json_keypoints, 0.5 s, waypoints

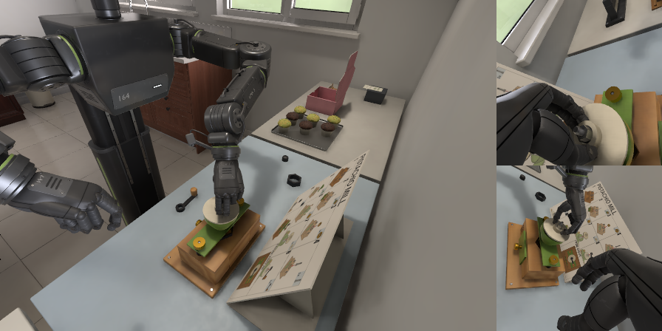R 439 -343 273, 0 0 -100, 67 74 0, 41, tips 13 13 104, 20 66 105, 5 66 105, -9 34 55, -18 33 50. L 522 -121 173, -6 3 -100, -68 73 6, 23, tips 12 -19 105, 20 -55 105, 5 -54 105, -9 -36 47, -19 -36 43. Base. Camera 771 -409 591, -42 67 -62, 83 56 4
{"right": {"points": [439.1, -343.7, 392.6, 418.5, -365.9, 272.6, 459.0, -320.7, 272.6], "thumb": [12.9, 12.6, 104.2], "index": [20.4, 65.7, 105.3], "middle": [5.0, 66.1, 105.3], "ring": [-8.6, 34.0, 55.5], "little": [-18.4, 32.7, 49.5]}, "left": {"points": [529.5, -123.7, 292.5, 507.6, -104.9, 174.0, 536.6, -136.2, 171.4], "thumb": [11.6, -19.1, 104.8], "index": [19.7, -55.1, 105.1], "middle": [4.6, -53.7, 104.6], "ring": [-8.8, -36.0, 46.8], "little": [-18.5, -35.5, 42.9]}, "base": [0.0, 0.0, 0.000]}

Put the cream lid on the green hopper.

{"right": {"points": [439.5, -343.3, 392.5, 418.8, -365.6, 272.5, 459.3, -320.4, 272.5], "thumb": [12.1, 12.2, 104.2], "index": [20.4, 65.8, 105.3], "ring": [-8.6, 34.0, 55.6], "little": [-18.0, 32.8, 49.1]}, "left": {"points": [527.4, -125.6, 291.4, 510.0, -111.7, 172.6, 529.5, -132.4, 170.8], "thumb": [14.6, -42.0, 98.3], "index": [18.2, -44.6, 102.3], "middle": [4.4, -45.2, 101.7], "ring": [-8.9, -36.1, 46.6], "little": [-18.2, -35.6, 43.0]}, "base": [0.2, 0.0, 0.000]}
